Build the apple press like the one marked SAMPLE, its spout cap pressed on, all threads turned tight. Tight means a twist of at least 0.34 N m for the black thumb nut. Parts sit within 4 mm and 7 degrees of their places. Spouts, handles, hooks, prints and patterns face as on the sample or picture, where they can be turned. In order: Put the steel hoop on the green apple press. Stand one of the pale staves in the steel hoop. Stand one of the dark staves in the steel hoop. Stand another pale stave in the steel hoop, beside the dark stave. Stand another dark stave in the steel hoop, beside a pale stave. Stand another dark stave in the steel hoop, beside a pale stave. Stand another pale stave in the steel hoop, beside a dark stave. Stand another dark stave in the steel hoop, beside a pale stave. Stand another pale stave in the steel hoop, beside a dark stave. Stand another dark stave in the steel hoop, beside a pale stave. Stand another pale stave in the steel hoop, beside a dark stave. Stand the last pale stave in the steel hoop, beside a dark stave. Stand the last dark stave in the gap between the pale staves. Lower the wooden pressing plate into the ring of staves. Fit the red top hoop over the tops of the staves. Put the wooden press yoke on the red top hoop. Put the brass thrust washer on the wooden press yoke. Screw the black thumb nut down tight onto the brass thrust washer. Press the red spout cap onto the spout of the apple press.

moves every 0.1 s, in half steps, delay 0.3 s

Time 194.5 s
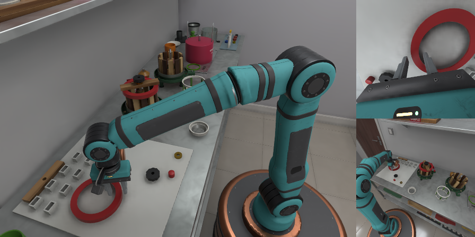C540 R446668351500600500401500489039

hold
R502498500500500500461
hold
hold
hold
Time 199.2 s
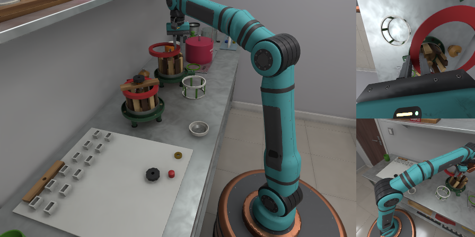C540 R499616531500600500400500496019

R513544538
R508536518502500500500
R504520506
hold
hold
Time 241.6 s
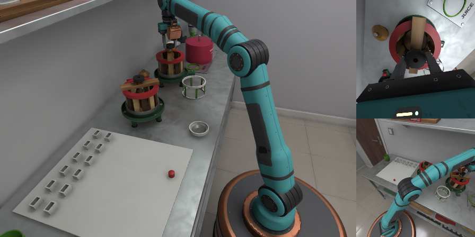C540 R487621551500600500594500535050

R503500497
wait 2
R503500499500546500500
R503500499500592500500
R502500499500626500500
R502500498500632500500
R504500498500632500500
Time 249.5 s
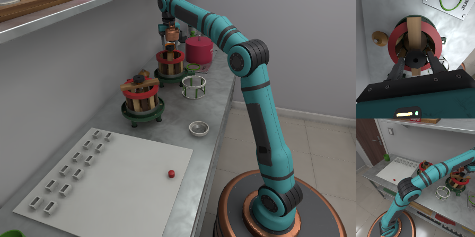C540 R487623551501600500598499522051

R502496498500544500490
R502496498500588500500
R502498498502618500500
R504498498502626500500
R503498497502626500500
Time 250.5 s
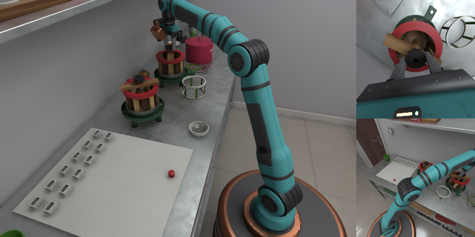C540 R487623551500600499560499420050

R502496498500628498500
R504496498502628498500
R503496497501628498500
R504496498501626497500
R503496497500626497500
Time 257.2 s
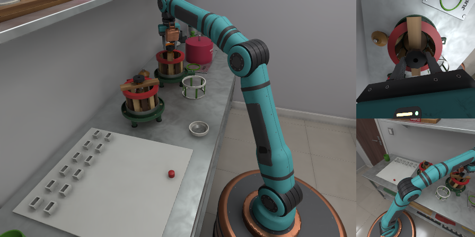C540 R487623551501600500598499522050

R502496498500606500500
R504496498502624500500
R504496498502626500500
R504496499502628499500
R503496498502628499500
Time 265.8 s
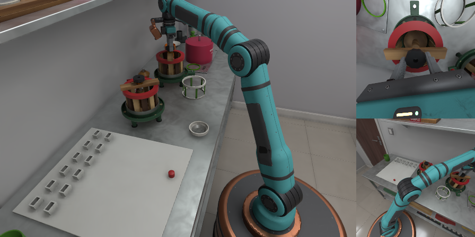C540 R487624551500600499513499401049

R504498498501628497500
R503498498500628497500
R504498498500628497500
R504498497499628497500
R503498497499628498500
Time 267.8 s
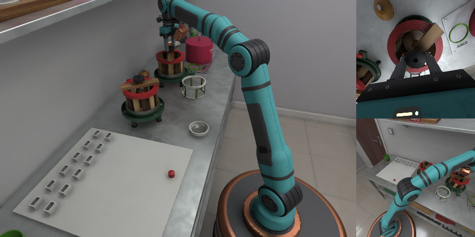C540 R487624551500600500563499578049

R503496497499500499514
hold
hold
R501498499499500501500
R501498499499476501500
R503498500499432501500
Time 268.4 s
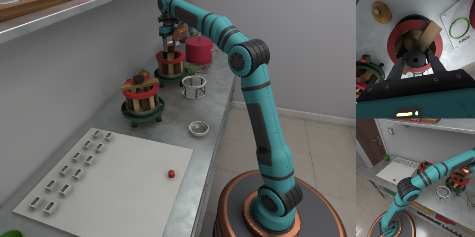C540 R487624551501600500566499575063

R503496497500394500500
R503496498500378500500
R503496497500374500500
R502498500500372502500
R502498500500372502500
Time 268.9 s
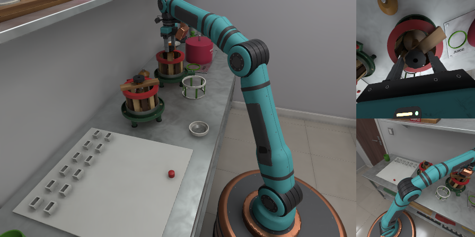C540 R487624551501600499537500593063

R502496498500372502500
R503496497500372500500
R502496497500372500500
R501496499500372500500
R502496499500374500500
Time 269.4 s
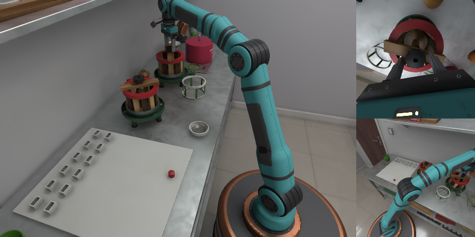C540 R487624551500600500442500581063

R502498499498374501500
R504498497498372500500
R504496498500372502500
R504496499499372502500
R503496499499372502500
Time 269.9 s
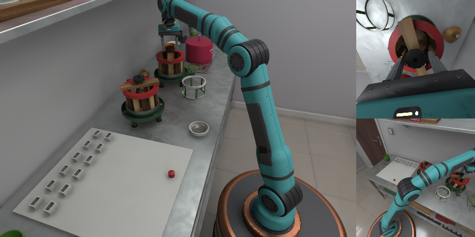C540 R487624551501600500400501494063

R503498500499372502500
R502498499498372501500
R504496498500374500500
R501496498500374500500
R502496498500372500500
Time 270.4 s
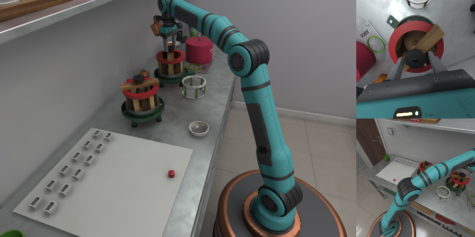C540 R487624551501600500452500412063

R502496498498372500500
R503498499497372501500
R503498499497374501500
R503498500499372502500
R503496498500372500500
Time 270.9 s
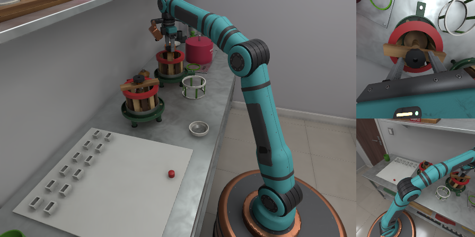C540 R487624551501600500549500413063

R504496498500372500500
R501496498500398500500
R502498500500440500500
hold
hold
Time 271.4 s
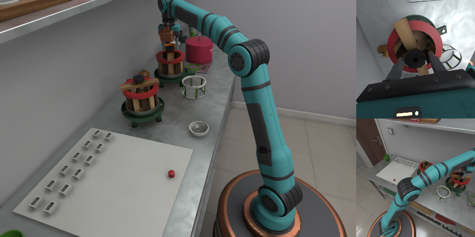C540 R487624551501600500600499495063

hold
R503496497500500500460
R502496498500500500460
R502496498500500500460
R502496498500500500490
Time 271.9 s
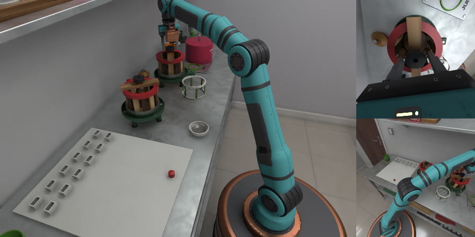C540 R487624551501600500598499521063

R502498498500500500490
R502500498500500500490
R502504498500508500500
R502504498500542500500
R502504498500584500500
R502504498500612500500
R504504498502620500500
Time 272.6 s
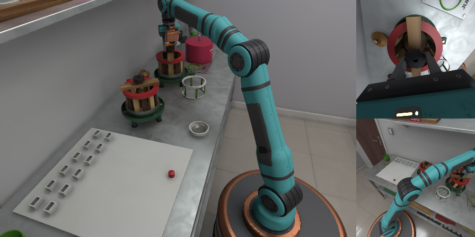C540 R487624551501600500598499519049

R504504499502622500500
R504504498502622499500
R503504498502622499500
R504504499501622499500
R504504498501622498500
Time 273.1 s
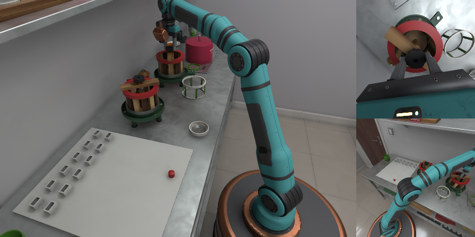C540 R487624551500600499578499438049

R503504497501624498500
R504504499502624499500
R504504498502622498500
R504504497502622498500
R504504499501622497500
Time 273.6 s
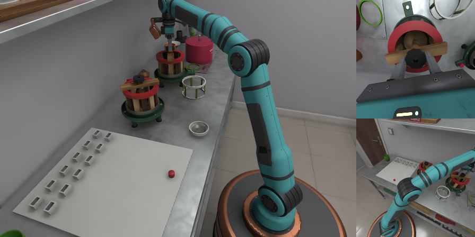C540 R487624551500600499494499400049

R503504498501624497500
R503504497500622497500
R504504498500622497500
R504504497499622497500
R503504497499622498500
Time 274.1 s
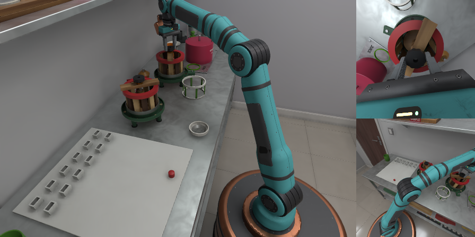C540 R487624551499600500415499448049

R504504496498622496500
R504502498498622496500
R503502497499616496500
R503502496498580496500
R503502497499540498500
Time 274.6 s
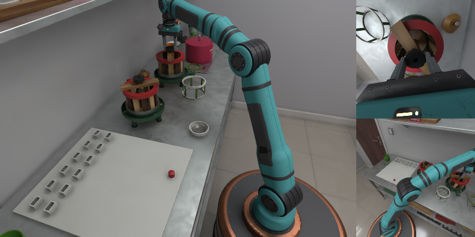C540 R487624551499600501408499539049

hold
hold
hold
R503504497
R503506497498508499500
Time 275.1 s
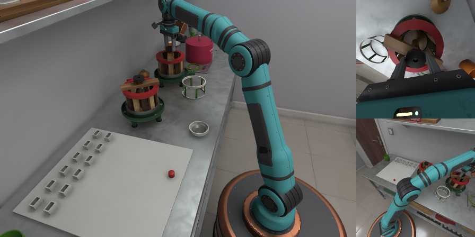C540 R487624551500600501434499575049

R503506497498542499500
R503506497498582499500
R502506497498610499500
R502506496498612499500
R503506497498580499500
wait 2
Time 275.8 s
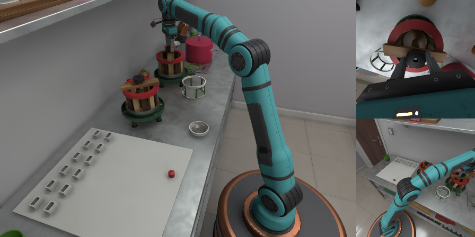C540 R487624551500600501469499595049

hold
hold
R502502498
R502498498498502500514
R502496498
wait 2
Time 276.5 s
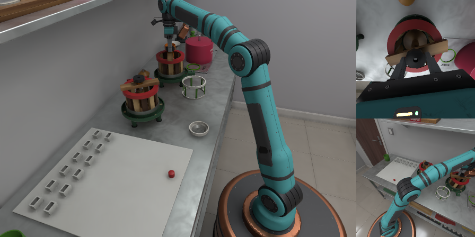C540 R487624551500600501504499600049

R504496498500494500500
R504496498500464500500
R502498498500432500500
R502498498500408500500
R502498498500408500500
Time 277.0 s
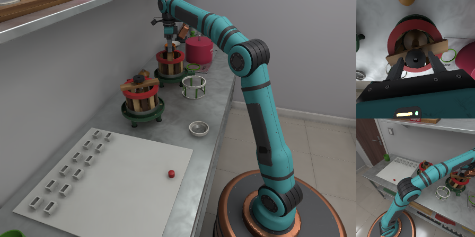C540 R487624551500600500504500600063

R503496499500436500500
hold
R503496499500492500500
hold
hold
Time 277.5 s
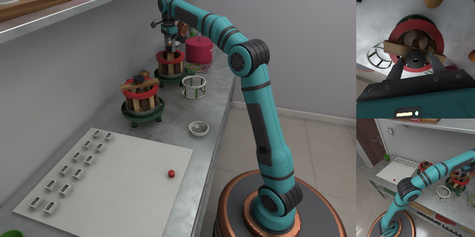C540 R487624551501600500448501585063

R502496497500500500460
R502496497500500500460
R502498497500500500460
R504498498500500500490
R504498498500500500490
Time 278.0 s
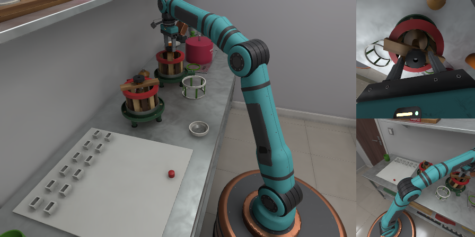C540 R487624551501600500444501583056

R504502498500500500490
R504506498500508500500
R504506498500542500500
R504506498500582500500
R503506499502610501500
R503506499502612501500
R502506498502580500500
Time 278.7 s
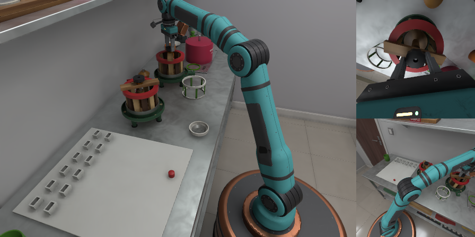C540 R487624551501600500457501590049

hold
hold
hold
hold
R504502497
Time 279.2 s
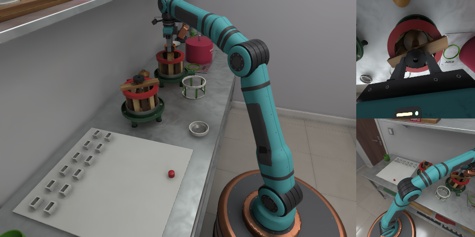C540 R487624551501600499516501599049

R504498497502502500514
hold
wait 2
R502496500500494500500
R502496500500464500500
R502496500500432500500
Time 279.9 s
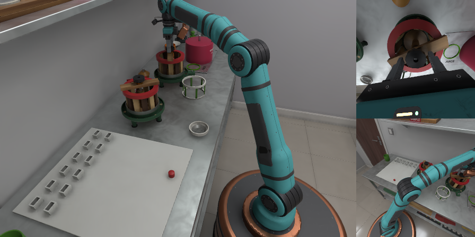C540 R487624551501600500517500599063

R502496498500410500500
R502496498500408502500
R502498498500436502500
R504498499500468500500
hold
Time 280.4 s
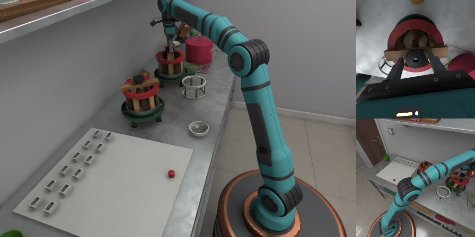C540 R487624551501600500475500597063

hold
hold
R503496499500502500460
R503496499500500500460
R501496498500500500460
R501496498500500500490
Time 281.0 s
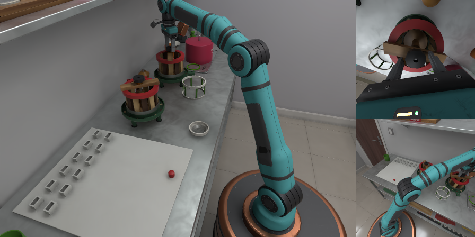C540 R487625551501600500455501589063

R501498498500500500490
R503504499500500500490
R503506499500522500500
R503506499500562500500
R503506499500598500500
R503506499502614501500
R502506498502596500500
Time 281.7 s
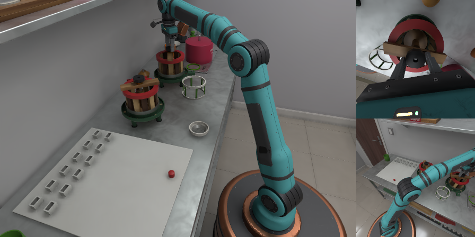C540 R487624551501600500458501591050

R502506498502558500500
hold
hold
hold
R502506499502538499500
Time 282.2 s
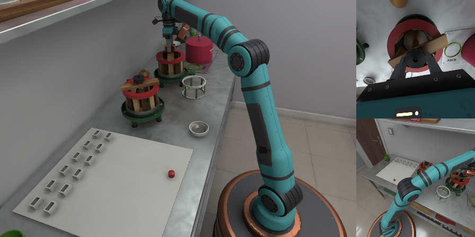C540 R487624551501600499524501597050

R502506499502564499500
R502506499500560500500
R502506499500534500500
hold
hold
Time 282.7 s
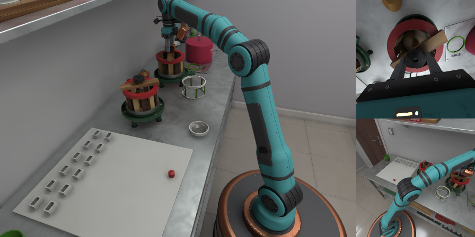C540 R487625551501600499541500591050

hold
R502500499500506500500
R502498499500506500514
R502496499
hold
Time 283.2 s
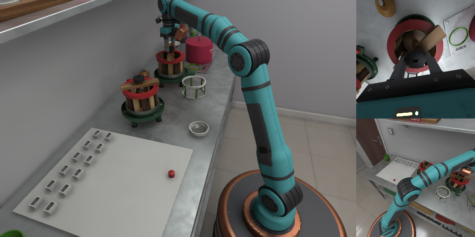C540 R487625551501600500552500585050

hold
R503496498501494502500
R503496498500466500500
R503496498500432500500
R502496499500410500500
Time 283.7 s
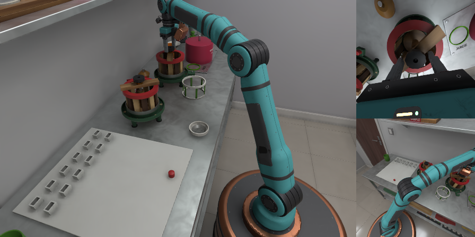C540 R487625551501600500554500584064

R502498499500408500500
R504498499500436500500
R504498498500468500500
hold
R502496498
